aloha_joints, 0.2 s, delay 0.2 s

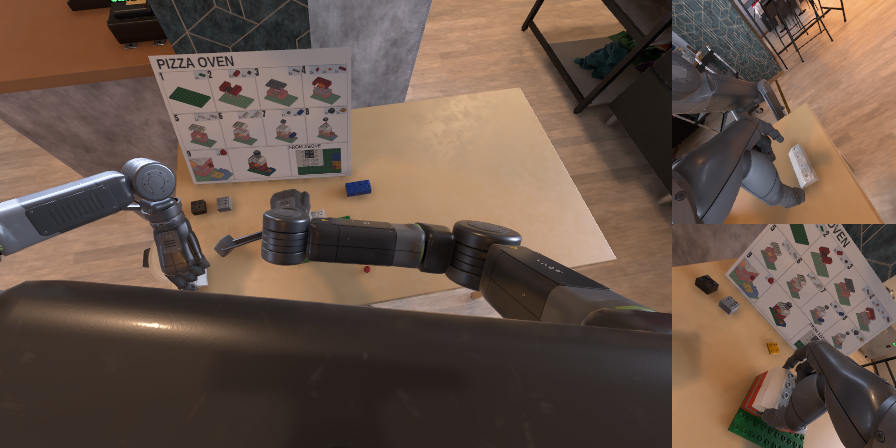R joints 38 1 -87 101 1 -93 70, 306 128 86, 3 -7 -100, 95 31 1, 41, tips 17 6 124, 16 78 125, 6 45 63, -10 43 56, -22 42 51. L joints 24 67 -59 107 88 -89 -128, 197 338 53, 0 0 -100, 95 31 0, 51, tips 15 -2 125, 15 -92 126, 6 -43 74, -10 -40 66, -21 -39 59. Torso joints 345. Base. Head 5 66. Camera 54 9 692, 39 3 -92, 9 -100 0
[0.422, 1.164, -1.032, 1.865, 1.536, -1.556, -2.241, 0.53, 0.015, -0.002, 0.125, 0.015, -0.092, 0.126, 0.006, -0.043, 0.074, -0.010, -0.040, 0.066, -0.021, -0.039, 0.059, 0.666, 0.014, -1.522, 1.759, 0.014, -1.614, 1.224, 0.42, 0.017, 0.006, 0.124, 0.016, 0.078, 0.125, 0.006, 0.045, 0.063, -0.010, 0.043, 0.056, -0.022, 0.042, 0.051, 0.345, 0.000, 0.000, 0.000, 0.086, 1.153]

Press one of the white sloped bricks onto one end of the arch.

[0.422, 1.164, -1.032, 1.864, 1.537, -1.556, -2.243, 0.53, 0.015, -0.001, 0.125, 0.015, -0.093, 0.126, 0.006, -0.043, 0.074, -0.010, -0.040, 0.066, -0.021, -0.040, 0.058, 0.662, 0.017, -1.526, 1.750, 0.013, -1.611, 1.226, 0.26, 0.018, 0.043, 0.118, 0.020, 0.043, 0.115, 0.006, 0.045, 0.063, -0.010, 0.043, 0.055, -0.022, 0.042, 0.051, 0.345, 0.000, 0.000, 0.001, 0.087, 1.152]
